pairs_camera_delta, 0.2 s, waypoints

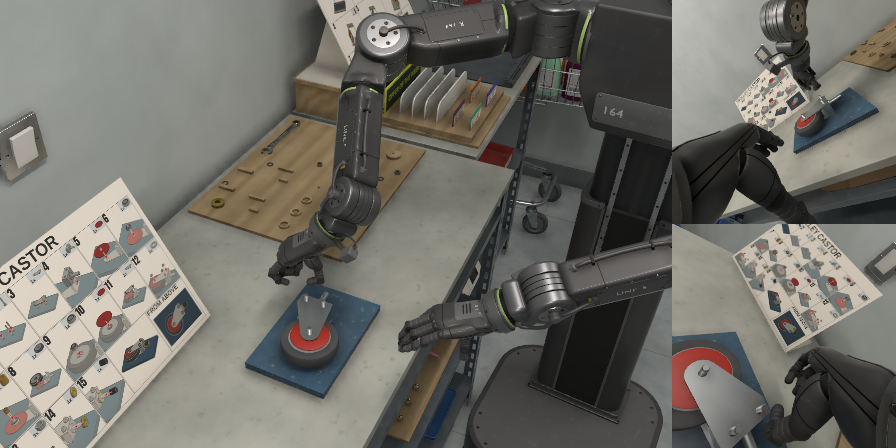R -66 107 1254, 2 76 64, -100 1 2, 17, tips 14 18 91, 14 60 91, 5 36 62, -8 34 55, -18 32 50. L 152 189 1103, -29 74 61, 95 30 9, 81, tips 13 10 103, 18 -89 104, 3 -90 105, -11 -90 102, -24 -88 86. Base. Camera 938, 0 -79 -61

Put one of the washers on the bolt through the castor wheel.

R: position x=-48 y=-67 z=+97 rotation rx=-0.9 ry=-3.6 rz=-2.7 grip=-4 thumb thumb_x=+0 thumb_y=+3 thumb_z=-1 index index_x=+0 index_y=-5 index_z=-1 middle middle_x=+0 middle_y=+0 middle_z=-1 ring ring_x=+0 ring_y=+0 ring_z=-1 little little_x=+1 little_y=+1 little_z=-1 | L: position x=+1 y=+0 z=+0 | base forward=+0 left=+0 turn_left=+0.0
